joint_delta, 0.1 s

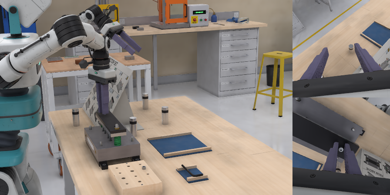R joints 124 31 -116 115 -66 73 44, 384 -118 144, 0 0 -100, -48 88 0, 17. L joints 93 61 -65 114 81 -69 -153, 556 192 322, 67 -37 -64, -48 -88 0, 72. Torso joints 376. Base. Camera 307 -1744 636, 14 95 -27, 99 -16 -3

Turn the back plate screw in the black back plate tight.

R497500504497499504479509 B500500500
